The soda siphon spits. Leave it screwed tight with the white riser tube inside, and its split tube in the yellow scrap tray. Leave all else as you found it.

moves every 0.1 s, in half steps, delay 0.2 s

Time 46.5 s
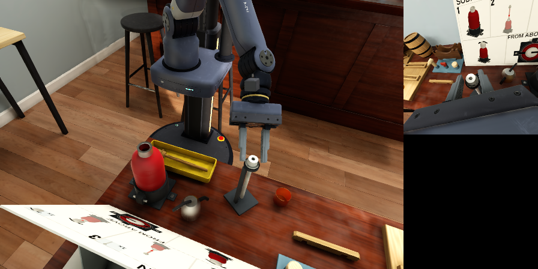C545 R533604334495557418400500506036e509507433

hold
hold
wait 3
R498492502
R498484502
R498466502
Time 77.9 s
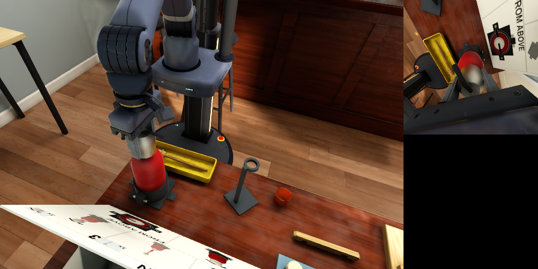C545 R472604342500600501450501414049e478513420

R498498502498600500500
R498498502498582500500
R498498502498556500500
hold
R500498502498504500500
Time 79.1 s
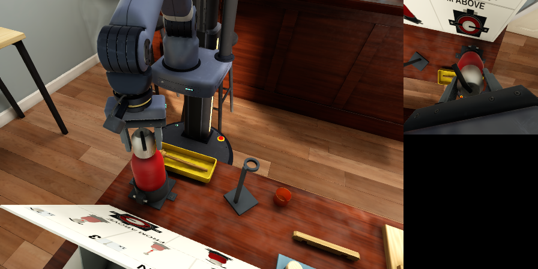C545 R471604342500600500401500489060e478513421

R500452502500476500500
R500430504500464500500
R500424504500460500500
R500442504500448500500
R500472502500426502500
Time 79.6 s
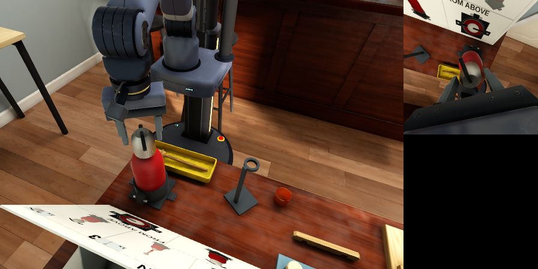C545 R472595342500600500404500474061e478511423

R498494502500412502500
R498500502500406500500
R498498502500406500500
R500498502500406500500
R500498504500404500500
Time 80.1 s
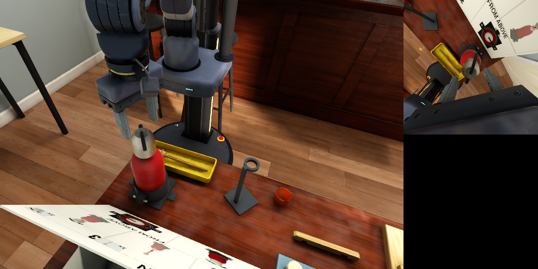C545 R471588342500600500443500418061e478509425

R500500504500404502500
R498498502500404502500
R500498502500404500500
R498498502500404500500
R500498502500404500500
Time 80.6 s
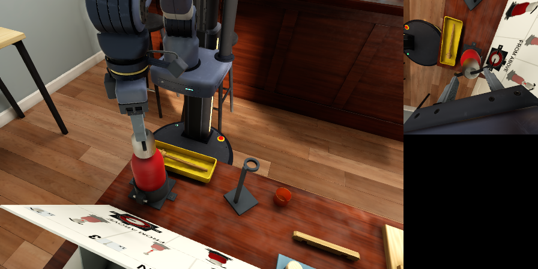C545 R472588342500600500529500404061e479509425

R500520502500418502500
R500562502500440502500
R498578502500458500500
R498566502500462500500
R500540502498470500500
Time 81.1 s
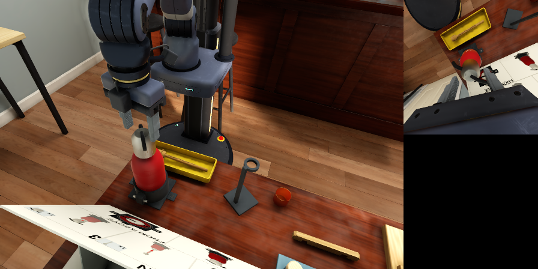C545 R472594342500600500588500452061e479510423

hold
R500500502500498500500
hold
R498498504500500500460
R498498504500500500460
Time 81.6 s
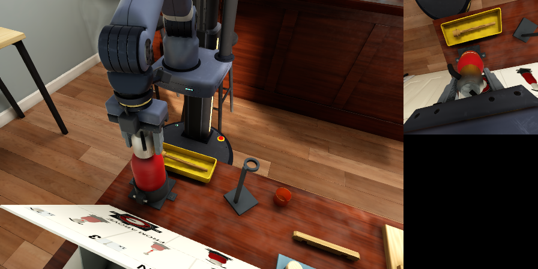C545 R472604342500600500596500471061e478513421

R498498502500500500460
R500498502500500500460
R500498502500500500490
R500498502500500500490
R498498502500516500490
R498498502500540500500
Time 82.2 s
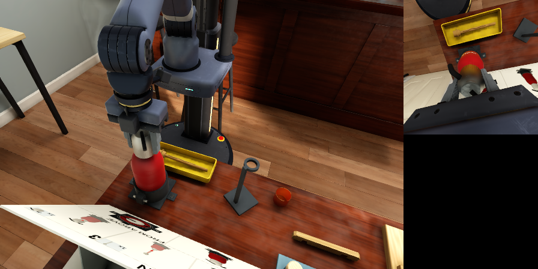C545 R472604342500600500596500471049e478513421

R498498502500566500500
R500498502498584498500
R500498502498594498500
R500498502498594498500
R500498502498596498500
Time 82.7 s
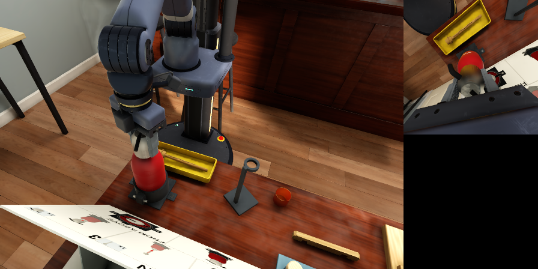C545 R472604342500600500573500432049e478513421

R500498502498596498500
R500498502498596498500
R500498502498596498500
R498498502498592498500
R498498502498582498500
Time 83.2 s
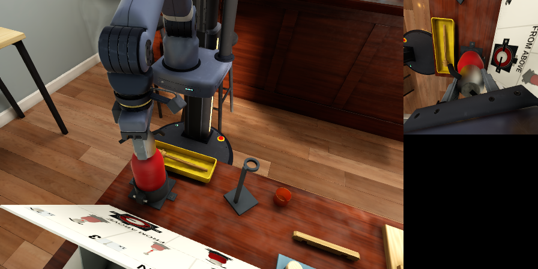C545 R472604342500600501493501400049e478513420

R498498502498568500500
R498498502498558500500
R500498502498546500500
R500498502498536500500
R498498502498528500500
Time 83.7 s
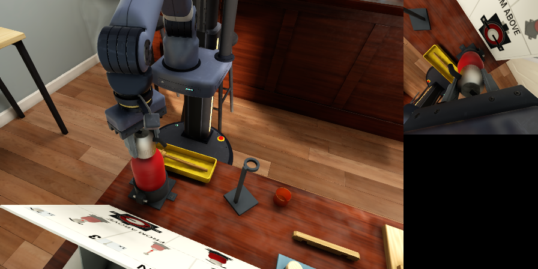C545 R472604342500600501429501429049e478513421

R498498502498524500500
R498498502498518500500
hold
hold
R500498502500506500513
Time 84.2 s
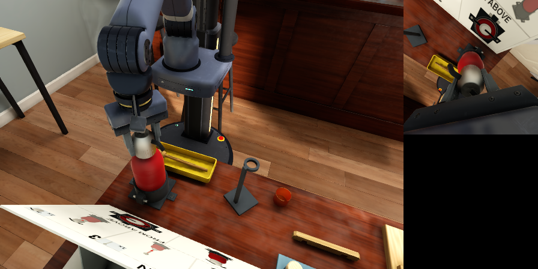C545 R472604342501600500415501447049e478513421

hold
hold
hold
R498496502
R498488502
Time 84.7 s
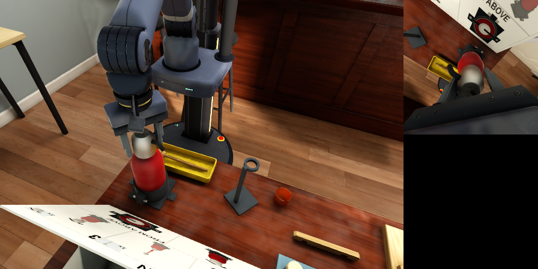C545 R472604342501600500414501449062e478513421

R500474502
R500452504
R498436506498500500504
R496426512492500498500
R493426520484500495509
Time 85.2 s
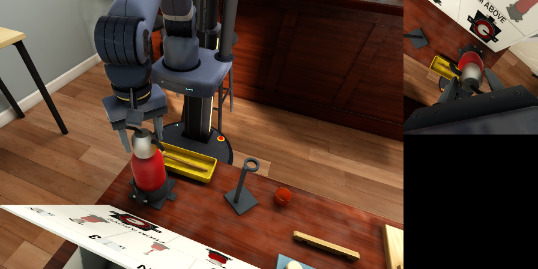C545 R472600342500600500414501450062e478511422

R489440534472500491500
R484456545463500486512
R480470555453500482500
R477478561445498478515
R477480565443498478500
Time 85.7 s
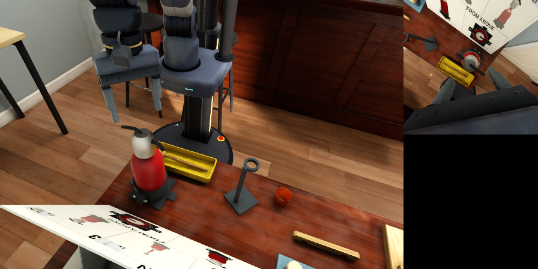C545 R469582348507598481413496450084e477499440

R477480565445500480511
R478482557453500482500
R482484545461500486503
R487488531470500491500
R491492520482500493500
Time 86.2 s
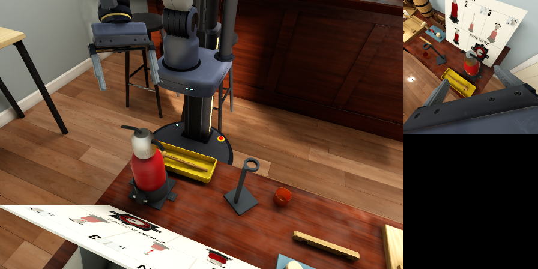C545 R463577365524574437412489454106e478490469

R496496510
R500498504498498500500
hold
R500500500500500500500
hold
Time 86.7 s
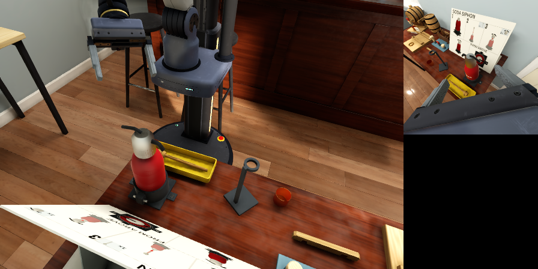C545 R461575370527562426411486456109e479489474

hold
hold
hold
hold
hold
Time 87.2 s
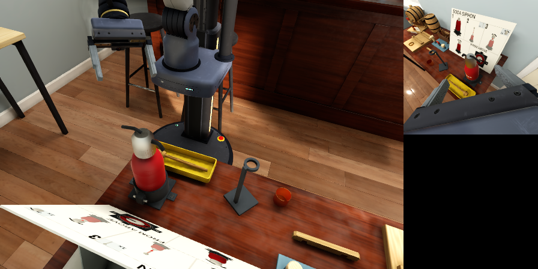C545 R461575370527562426411486456109e479489474

hold
hold
hold
hold
hold
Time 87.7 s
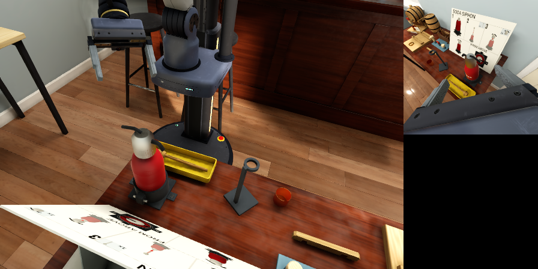C545 R461575370527562426411486456109e479489474

done
